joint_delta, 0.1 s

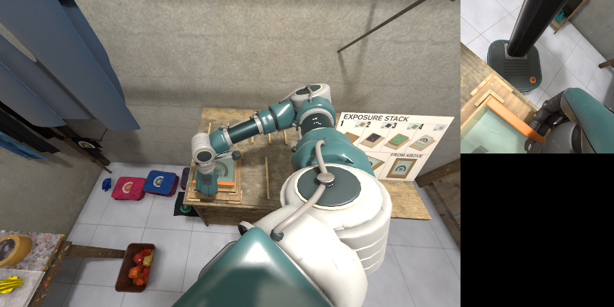R joints 57 58 -91 118 74 -70 -79, 349 -176 97, 30 -25 -92, -70 60 -39, 11, tips 16 36 124, 21 62 125, 4 61 124, -12 58 122, -27 60 109. Torso joints 828. Base. Head -41 57. Camera 105 -51 735, 41 -35 -84, -66 -75 0

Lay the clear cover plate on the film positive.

R496498499495498504497489t500517494i499491497m500498499r500499499l499499500 B500500500
